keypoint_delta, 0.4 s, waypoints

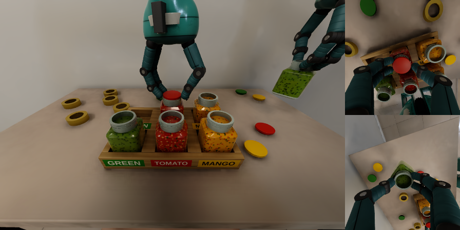R 291 45 276, 0 100 0, -24 0 -97, 31, tips 0 -23 144, 12 25 145, -12 24 146. L 0 98 230, 4 100 0, 93 -4 -36, 38, tips 0 28 145, 12 -27 146, -12 -27 146. Base. Head 0 35. Camera 194, 0 57 82, 100 0 0

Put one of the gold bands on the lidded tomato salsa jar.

R416470491501500482498499513t500530486i500475491m500475491 L494481503531499489469501509t500516500i500483500m500484500 B500500500
